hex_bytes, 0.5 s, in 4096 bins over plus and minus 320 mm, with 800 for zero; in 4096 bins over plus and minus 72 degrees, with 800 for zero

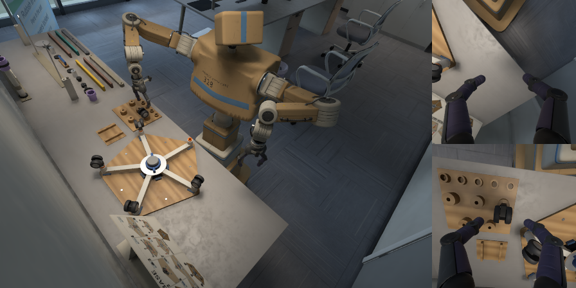R -343 927 1065, 4 100 3, 75 -1 -66, 73, tips 0 -45 146, 0 45 147. L 236 867 618, -1 100 -1, 100 1 8, 68, tips 0 42 146, 0 -42 147. Base. Camera 1067, 7 76 64, 100 -9 0

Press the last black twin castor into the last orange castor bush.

8017FA8807FE8098666A780080080080080080080987283C80780388575E800800800800800800800800800
